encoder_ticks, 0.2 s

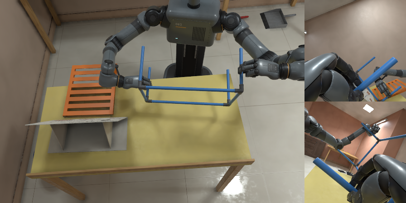R joints 28 56 -3 100 133 -87 -43, 487 -178 918, -24 58 -78, 9 81 58, 7, tips 17 35 123, 25 58 125, 6 58 125, -14 43 56. L joints 56 54 16 81 128 -99 -16, 519 255 1176, -12 -71 -70, -23 70 -67, 7, tips 18 -34 123, 24 -58 124, 6 -57 124, -14 -43 56. Torso joints 478. Base. Camera 1215 70 2051, -48 -15 -86, -20 98 -6
2371,2680,2015,3190,3564,1053,1554,7,17,35,123,25,58,125,6,58,125,-14,43,56,2690,2658,2225,2970,3505,918,1867,7,18,-34,123,24,-58,124,6,-57,124,-14,-43,56,478,0,0,2048

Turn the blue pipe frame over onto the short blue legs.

2371,2672,2026,3197,3526,1084,1470,0,22,65,109,24,43,119,6,43,117,-13,42,56,2676,2652,2260,3019,3506,919,1802,0,21,-62,110,23,-42,118,6,-45,117,-13,-43,56,478,0,0,2048
